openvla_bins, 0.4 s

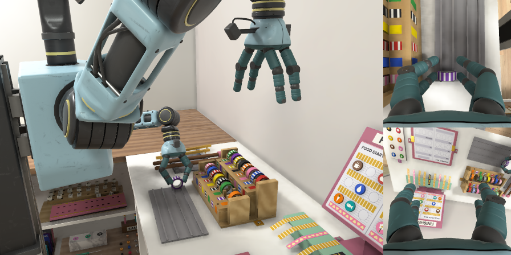R 145 -75 610, 3 95 30, -47 -26 85, 112, tips 19 -66 131, 19 66 131, -19 66 131, -19 -66 131. L -49 177 1046, 14 97 -20, -97 10 -23, 31, tips 19 24 131, 19 -23 130, -19 -27 131, -19 27 131. Base. Camera 532, -3 -95 -30

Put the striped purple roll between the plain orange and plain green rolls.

128 128 128 128 128 128 255 128 128 128 128 128 128 128 128 128 128 128 128 144 91 100 133 131 107 69 128 128 128 128 128 128 128 128 128 128 128 128 128 128 128
